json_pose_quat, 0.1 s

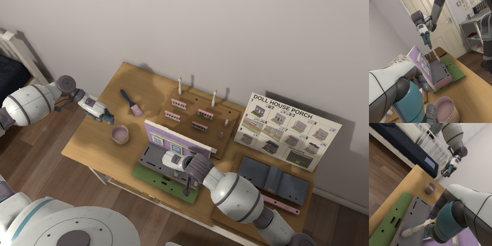R 455 -37 216, 21 -1 -98, 21 98 4, 0, tips 22 44 153, 24 72 155, 9 56 78. L 564 361 175, -1 -26 -97, 5 96 -26, 19, tips 24 -30 133, 26 -86 135, 9 -54 93. Base. Camera 79 -208 1441, 42 15 -89, 32 -95 0
{"right": {"position": [0.455, -0.037, 0.216], "rotation": [0.105, 0.109, 0.988, 0.007], "gripper": 0.000, "thumb": [0.022, 0.044, 0.153], "index": [0.024, 0.072, 0.155], "middle": [0.009, 0.056, 0.078]}, "left": {"position": [0.564, 0.361, 0.175], "rotation": [0.003, -0.027, -0.991, 0.130], "gripper": 0.019, "thumb": [0.024, -0.030, 0.133], "index": [0.026, -0.086, 0.135], "middle": [0.009, -0.054, 0.093]}, "base": [0.000, 0.000, 0.000]}

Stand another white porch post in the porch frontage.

{"right": {"position": [0.455, -0.037, 0.213], "thumb": [0.025, 0.063, 0.147], "index": [0.027, 0.055, 0.149], "middle": [0.009, 0.056, 0.079]}, "left": {"position": [0.564, 0.361, 0.174], "gripper": 0.020, "index": [0.025, -0.086, 0.135]}}
